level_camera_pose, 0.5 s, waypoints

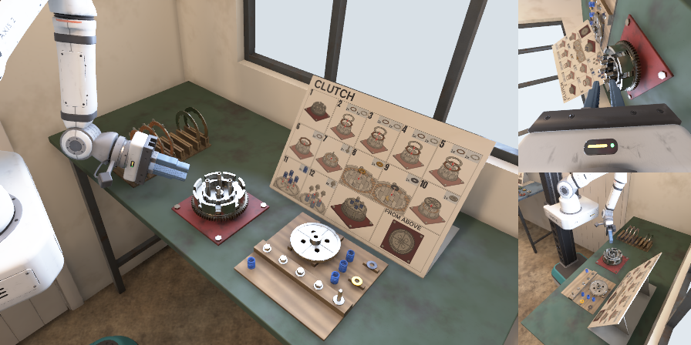R -170 557 706, 94 35 -3, -35 94 5, 18. Camera 672, 0 62 78, 100 -1 0
R457639426594535497465594505018

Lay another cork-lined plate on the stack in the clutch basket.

R448629437575560473463573558018
